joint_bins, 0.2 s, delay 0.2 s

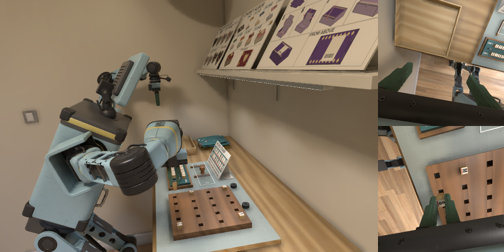R joints 137 58 -93 132 105 -93 -15, 374 -233 127, 0 0 -100, 100 -1 0, 16. L joints 37 134 16 104 139 -98 21, 358 394 352, 0 0 -100, 0 -100 0, 110. Torso joints 366. Base. Camera 326 -1093 554, 14 96 -24, 98 -16 -8

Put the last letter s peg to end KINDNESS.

128 99 128 118 129 134 146 0 128 128 128 128 128 128 128 255 128 128 128 128
